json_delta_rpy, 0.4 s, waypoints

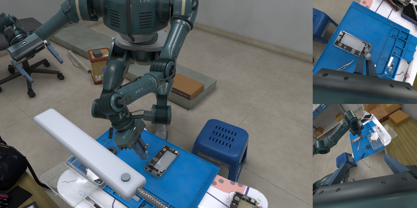R 435 -238 756, 34 72 -60, 78 -57 -24, 110. L 600 136 564, 11 48 -87, 97 -24 -1, 9. Camera 1133 235 1196, -78 -9 -61, -13 99 2

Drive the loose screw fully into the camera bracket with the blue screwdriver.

{"right": {"position": {"x": 0.1, "y": 0.0, "z": 0.0}}, "left": {"position": {"x": -1.5, "y": 1.2, "z": -1.0}, "rotation": {"roll": -0.3, "pitch": -0.1, "yaw": -13.3}, "grip": 0.00}}
